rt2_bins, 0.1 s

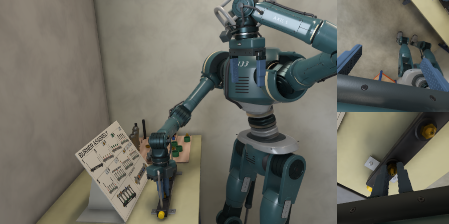R 495 59 45, 2 4 -100, -93 -36 -3, 16. L 289 308 475, 1 0 -100, 0 -100 0, 110. Base. Camera 842 1045 615, -36 -90 -24, -92 39 -8

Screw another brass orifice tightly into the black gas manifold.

0 127 128 128 127 129 121 194 128 128 128 128 128 128 0 128 128 128
